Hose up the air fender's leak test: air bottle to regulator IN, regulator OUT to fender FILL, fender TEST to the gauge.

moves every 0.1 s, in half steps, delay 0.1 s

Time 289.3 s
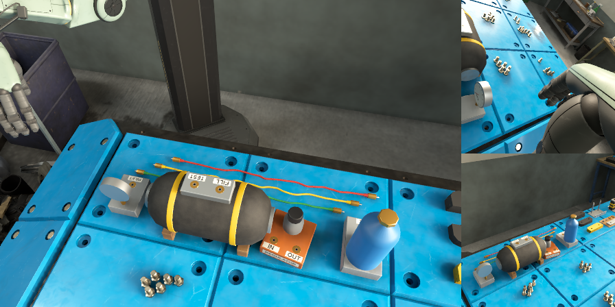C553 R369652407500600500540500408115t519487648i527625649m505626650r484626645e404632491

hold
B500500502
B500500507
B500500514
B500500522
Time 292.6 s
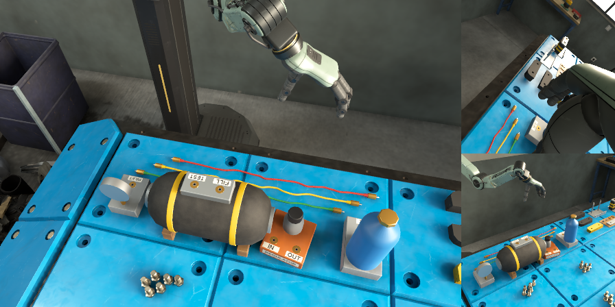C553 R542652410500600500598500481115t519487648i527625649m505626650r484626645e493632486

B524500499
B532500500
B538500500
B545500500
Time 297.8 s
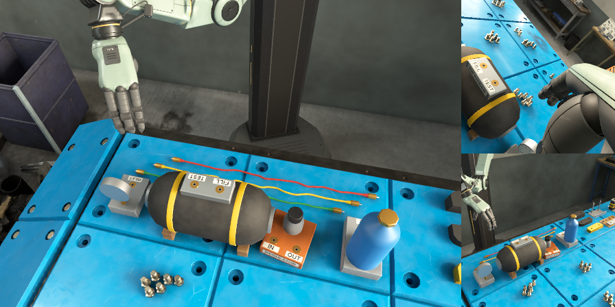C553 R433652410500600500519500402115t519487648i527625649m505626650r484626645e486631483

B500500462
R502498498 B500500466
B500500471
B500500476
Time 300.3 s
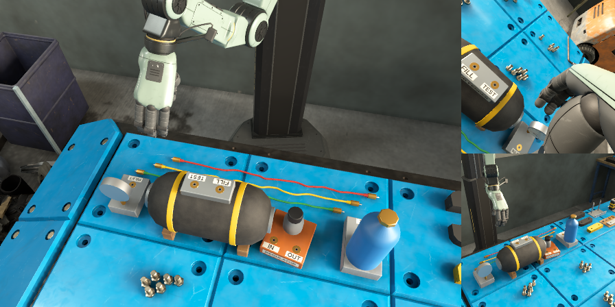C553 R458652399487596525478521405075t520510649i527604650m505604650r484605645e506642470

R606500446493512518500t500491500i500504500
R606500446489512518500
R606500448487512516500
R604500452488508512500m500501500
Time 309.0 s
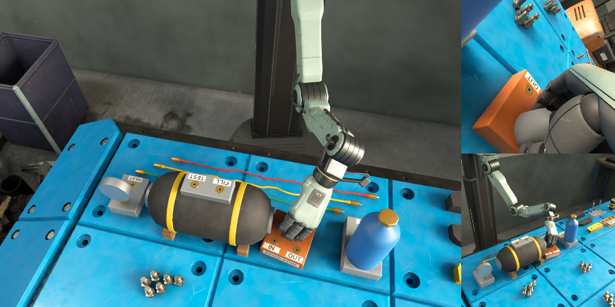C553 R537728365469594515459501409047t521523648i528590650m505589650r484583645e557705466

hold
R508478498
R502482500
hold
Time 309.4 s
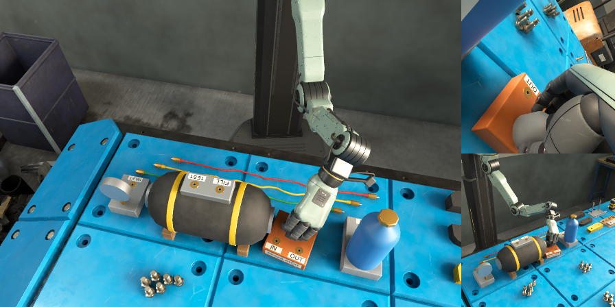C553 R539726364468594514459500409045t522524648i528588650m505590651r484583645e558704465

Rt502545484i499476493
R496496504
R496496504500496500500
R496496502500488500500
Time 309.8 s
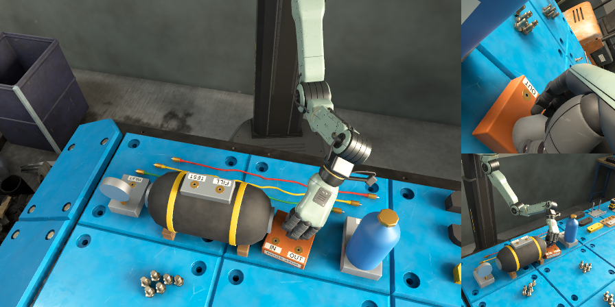C553 R539725364469594514459500409042t523526648i528585649m505591651r484583645e558704464

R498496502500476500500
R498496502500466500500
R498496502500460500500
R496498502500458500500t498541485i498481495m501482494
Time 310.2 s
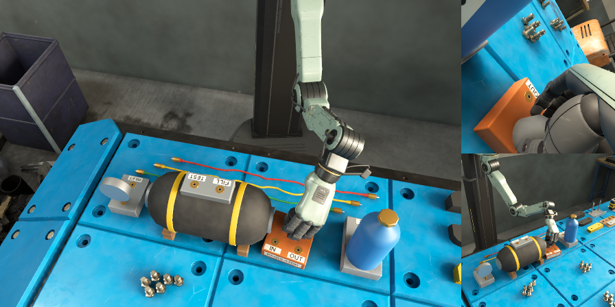C553 R539725364467594508475500403039t525528648i529582649m505590651r484583645e556706467

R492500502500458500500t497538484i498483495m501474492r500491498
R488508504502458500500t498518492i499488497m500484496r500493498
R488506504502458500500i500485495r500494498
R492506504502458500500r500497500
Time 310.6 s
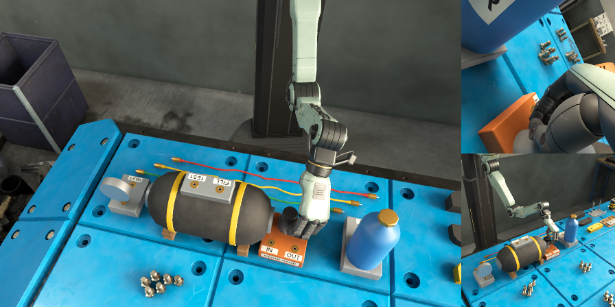C553 R539724363466594497507499400000t524558639i526570647m506574647r484577644e551709470

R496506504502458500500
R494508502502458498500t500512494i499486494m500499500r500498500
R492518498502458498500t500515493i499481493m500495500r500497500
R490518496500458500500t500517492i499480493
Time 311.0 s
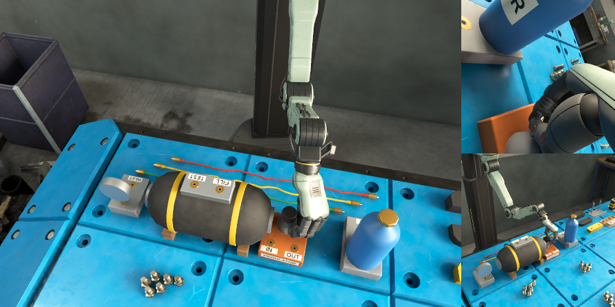C553 R538723362468594486538499408000t525558640i527570647m506567645r484574644e546710471

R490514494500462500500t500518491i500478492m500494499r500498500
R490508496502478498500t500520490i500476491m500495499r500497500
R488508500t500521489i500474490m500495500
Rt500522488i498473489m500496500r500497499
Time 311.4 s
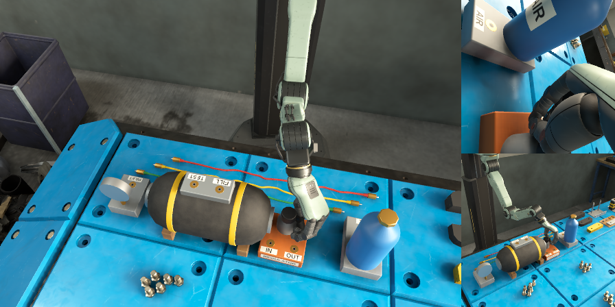C553 R538725361472593479560500420000t525560641i528570649m506560644r484571644e542709470

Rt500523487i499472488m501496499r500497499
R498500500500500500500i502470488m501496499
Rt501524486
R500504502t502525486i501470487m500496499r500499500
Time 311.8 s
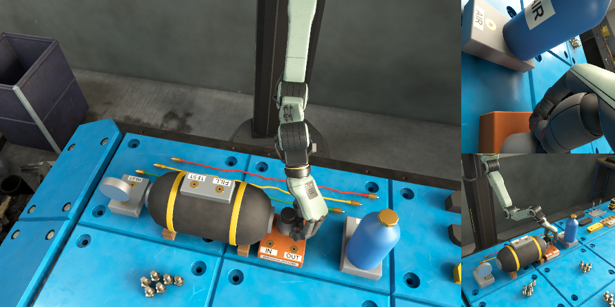C553 R538724360471593478560500420000t524560642i525570650m506557645r484567643e542709470

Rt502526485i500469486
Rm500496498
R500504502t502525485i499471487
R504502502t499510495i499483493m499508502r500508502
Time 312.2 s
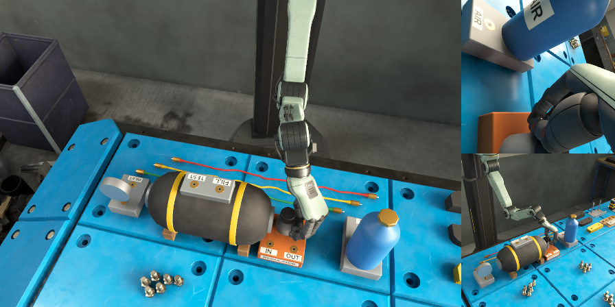C553 R537724360471593478560499420000t524560643i528569651m506556645r484566643e542709470

R506498500t496476505i499510499m499524505r500523503
R510490498t496456506i500529500m499537505r500529502
R510484496t496451505i500528500r500521501
R506482498502504498500t497452502i500522500m500520501r500515500
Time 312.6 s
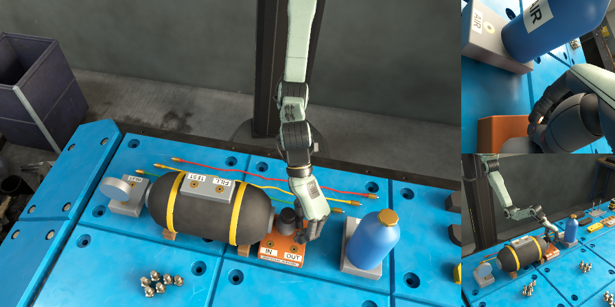C553 R539723360472593478560499420010t522548645i527578650m505578650r484586646e543708469

R496480500504510496500t496456499m500511500
R490478502504514494500t496460498
R488476504504518492500t494466497
R492472500502518492500t493483497
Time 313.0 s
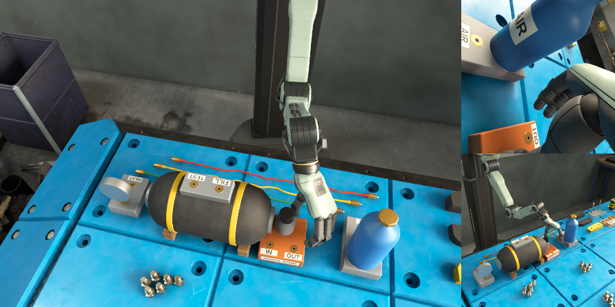C553 R541718359473595482555499416076t524504648i527600650m505599650r484601646e544705466

R498470498502516492500t499507501
R498474500504518492500t501519503
R494480506504518492500t502521503
R486490510504520492500
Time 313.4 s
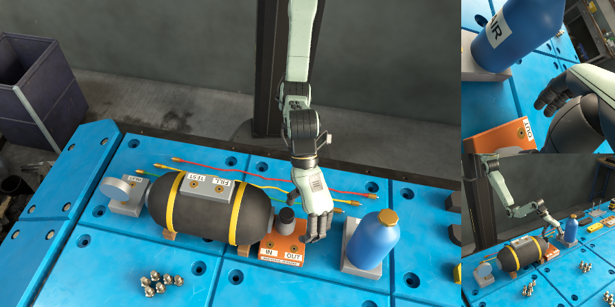C553 R540712360477597487542498409083t518498647i527600650m505600650r484601646e543703464

R480496511504522490500t501506501
R476498511504522490500
R476498513504522492500t500501500
R476498513504522492500t500501500
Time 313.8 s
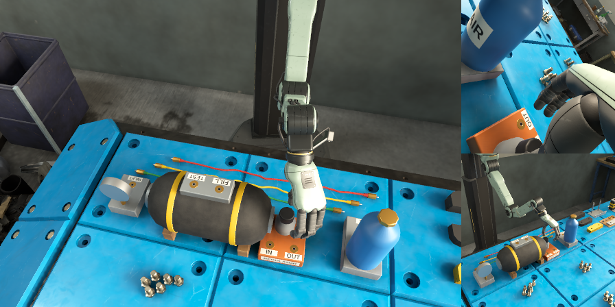C553 R536710362483598494527499404070t520511649i527600650m505600650r484601646e542703463

R478500511502520492500
R482500509502514494500
R488500508502510496500
hold
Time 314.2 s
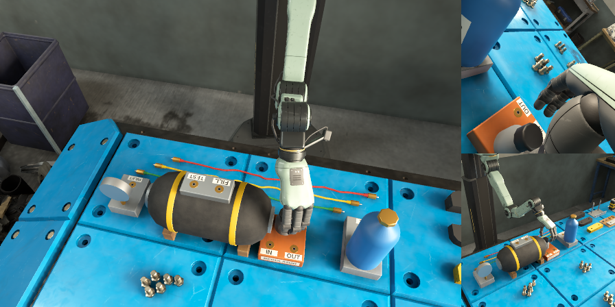C553 R531710365488599498513500401069t520512649i527600650m505600650r484601646e540703464

hold
hold
hold
R500510500500502502500
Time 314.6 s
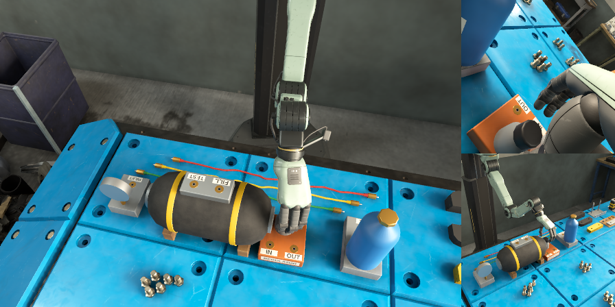C553 R531710365489599499511500401069t520512649i527600650m505600650r484601646e540703464

R500520500500504506500
R500536500500506510500
R500546500500506512500
R500550500500504510500
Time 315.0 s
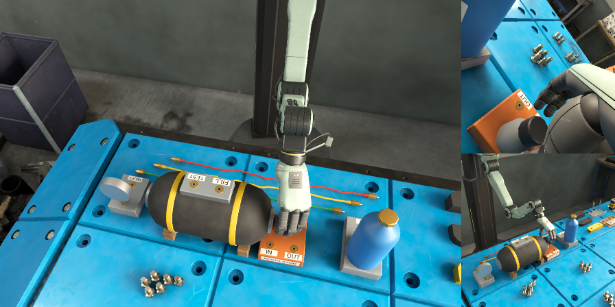C553 R530716365483599499507500400069t520512649i527600650m505600650r484601646e542705466

R500548500498504506500
R500544500
R500540500
R500528500
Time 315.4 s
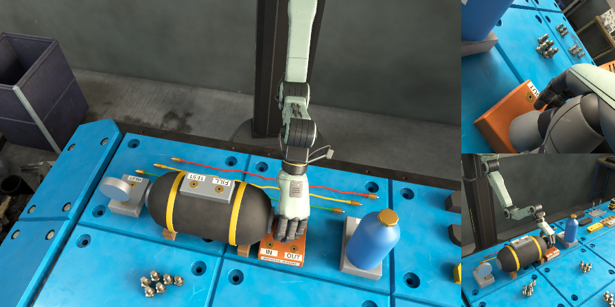C553 R530726365480598499505500400069t520512649i527600650m505600650r484601646e544709471

R500518500
R500508500
hold
hold
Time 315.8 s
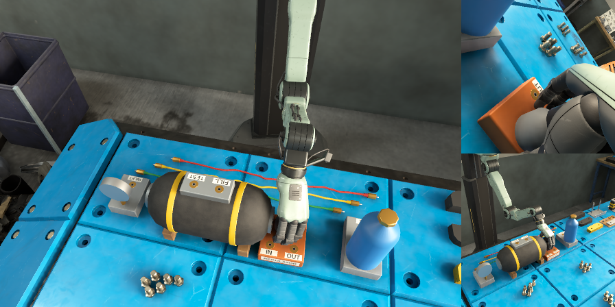C553 R530729365480598498505499400069t520512649i527600650m505600650r484601646e544711473

Rt500501500i500499500m500498500r500498500
Rt500504500i500495500m500495500r500495500
Rm500495500
Rt500504500m500495500r500495500
Rt500504500i500495500m500494500r500495500
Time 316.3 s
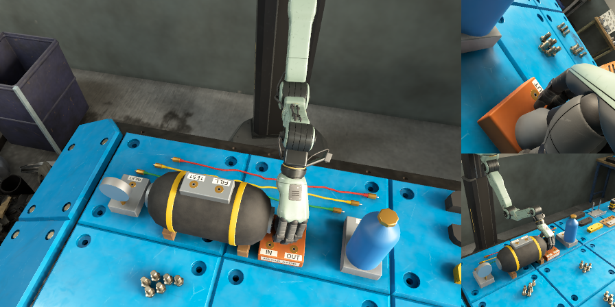C553 R530729365480598498505499400062t520515649i527599650m505595650r484597646e544711473

Rt500504500m500494500r500495499
Rt500504500i500495500m500494500r500494499
Rt500504500i501495500m500494500r500495500
Rt500499500m500499500r500495500
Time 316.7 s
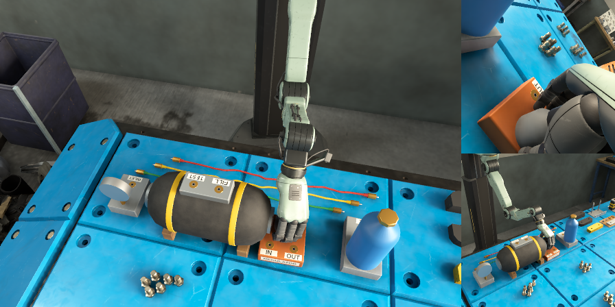C553 R530729365480598498505499400055t520519649i527596650m505589650r484590645e544711473

Ri500495500r500496500
Ri500495500r500495500
Ri500495500r500495500
Ri500494500r500495500
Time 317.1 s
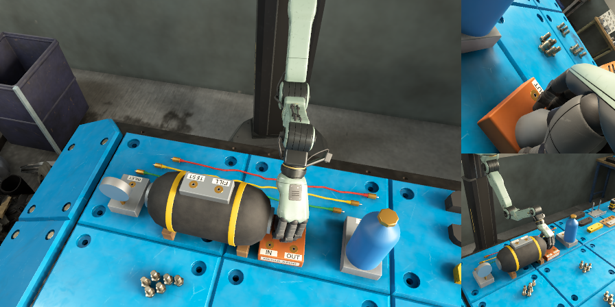C553 R530729365480598498505499400054t520518649i527593650m505589650r484584645e544711473

Rr500495500
Ri500494500r500495500
Ri501494500r500495500
Ri501494500r500495500
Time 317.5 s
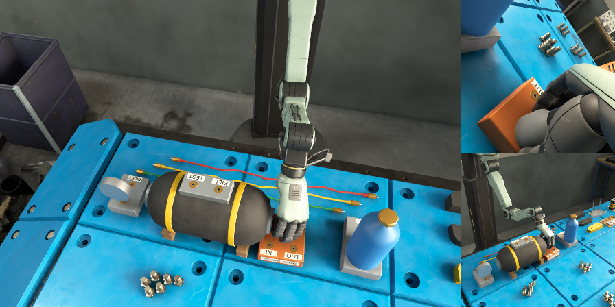C553 R530729365480598498505499400053t520517649i527589650m505589650r484578645e544711473

Rt500510499i500494499m500496499r500505500
Rt502528494i500485496m500491497
Rt504544487i500475493m501487496
Rt505548484i500472491m501485495
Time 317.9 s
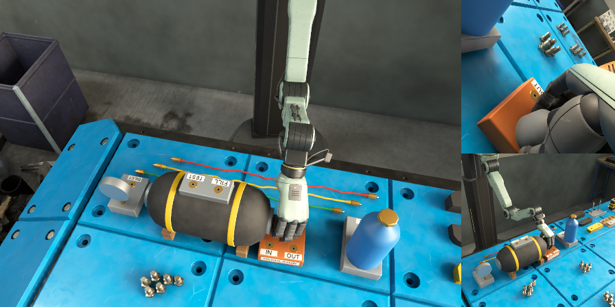C553 R530729365480598498505499400048t520520648i527587650m505587650r484581645e544711473

Rt504548484i499471491m501484495
Ri499470491r500498500
Rm501483495
Rt505547484
hold
R502502500
R502498500
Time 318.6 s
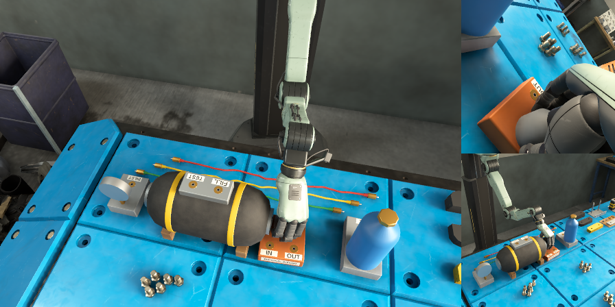C553 R530729365480598498505499400047t520522649i528587650m505588650r484580645e544711473

R502492500
R500488500
hold
hold
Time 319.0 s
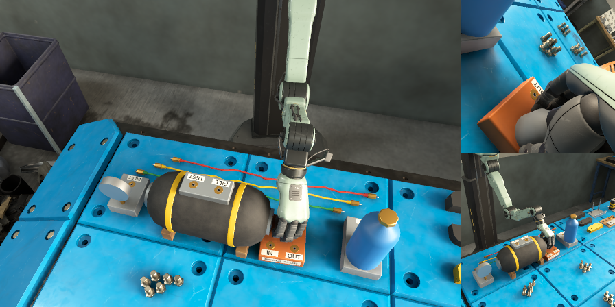C553 R530729365480598499505500400047t520522649i528587650m505587650r484580645e544710472

hold
R502488500
R504488498
R510488498
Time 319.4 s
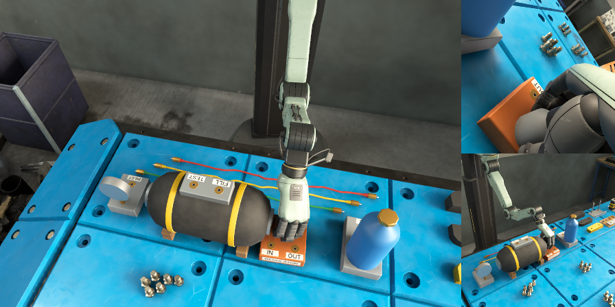C553 R531729365480598499505500400047t521521649i528587650m506587650r484580645e544710472

R514488496
R520490495
R522488495500498500500
R522488497500494500500
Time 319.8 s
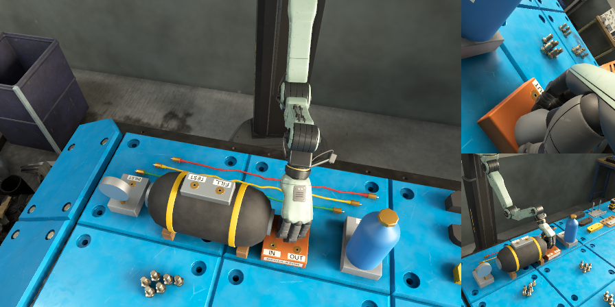C553 R533729364480598499505500400046t522521649i528587650m505587650r484580645e545710472

R520488497500490500500
R514488496500482500500
R510488498500478500500
R506488500498482498500t500548483m501485495
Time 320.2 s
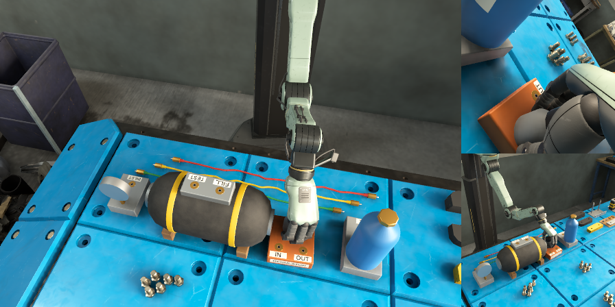C553 R536729363479598498514501401046t524521649i528587650m505586650r484580645e546710471

R504488500498488498500
R502488500500492500500
hold
Rt498548484
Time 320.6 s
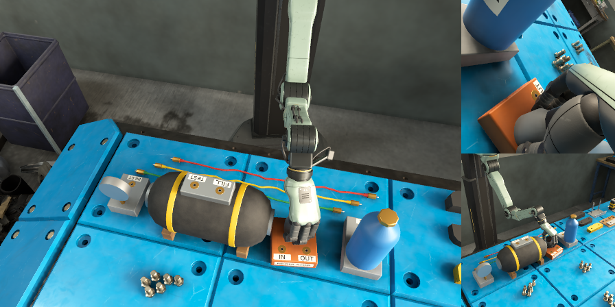C553 R537729363480598496521501402046t523521649i528587650m505587650r484580645e545709471

hold
hold
R502488502500494500500
R502488502500486500500
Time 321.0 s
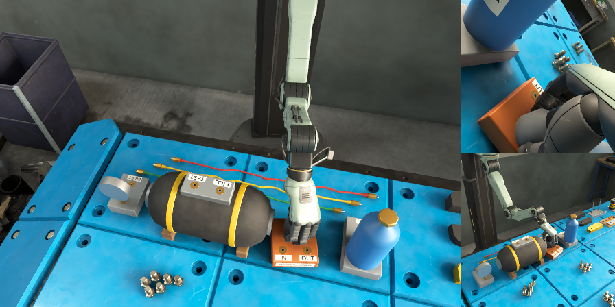C553 R537729363480598496522500402046t521522649i528587650m505587650r484580645e545709471

R504488500500478500500
R506488498500470500500
R506490498500464500500
R504490498500460498500
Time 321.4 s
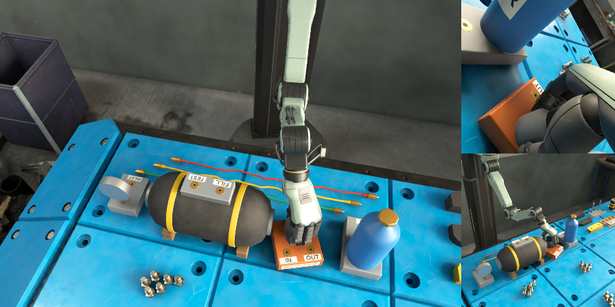C553 R537728362481598492539500408046t522522649i528587650m505587650r484580645e543709470

R504488496500460498500
R504490496500462500500
R504488496500462500500
R502488498500462500500
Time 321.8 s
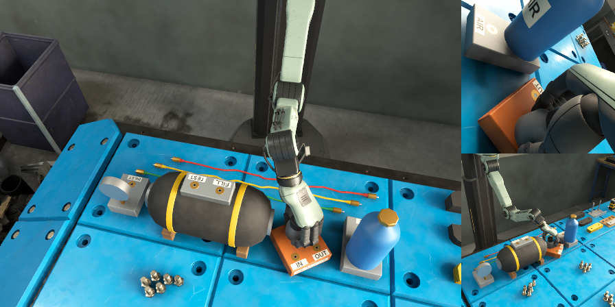C553 R538729361484598487564500423046t522522649i528587650m505587650r484580645e539705467

R500490496500462500500t499547483m501484494
R500490496500462500500
R498490496500460500500
R498488496502460500500
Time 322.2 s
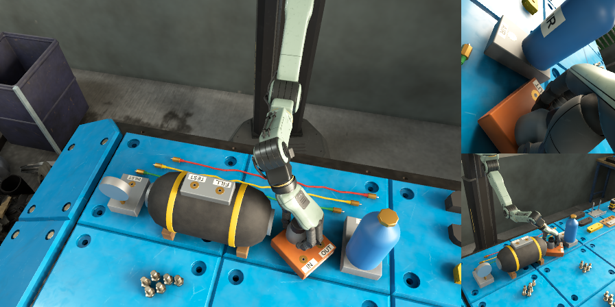C553 R538729359488598483583500444046t522522649i527587650m505587650r484580645e535700462

R498490494500462500500
R498490494500462500500
R496490496500462500500
R496490494500462500500t498547483
